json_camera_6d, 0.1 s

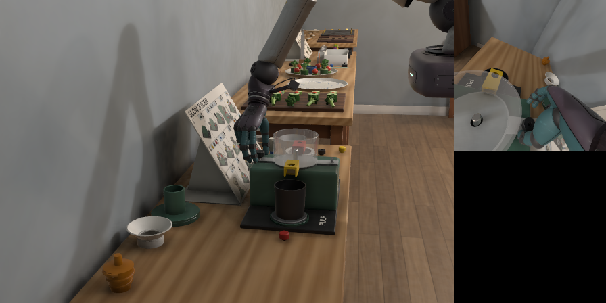R 86 7 1475, 15 96 23, -54 27 -79, 57, tips 15 11 124, 24 82 126, 6 82 125, -10 40 66, -22 39 59. Base. Camera 603, -3 -95 -30
{"arm": {"position": [0.086, 0.007, 1.475], "rotation": [0.827, 0.010, -0.563, -0.543, 0.275, -0.793], "gripper": 0.057, "thumb": [0.015, 0.011, 0.124], "index": [0.024, 0.082, 0.126], "middle": [0.006, 0.082, 0.125], "ring": [-0.010, 0.040, 0.066], "little": [-0.022, 0.039, 0.059]}, "base": [0.000, 0.000, 0.000]}

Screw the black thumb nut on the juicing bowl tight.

{"arm": {"position": [0.080, 0.013, 1.455], "rotation": [0.827, 0.009, -0.562, -0.542, 0.276, -0.794], "gripper": 0.047, "thumb": [0.015, 0.011, 0.124], "index": [0.024, 0.082, 0.126], "middle": [0.007, 0.083, 0.125], "ring": [-0.010, 0.040, 0.066], "little": [-0.021, 0.039, 0.059]}, "base": [0.000, 0.000, 0.000]}
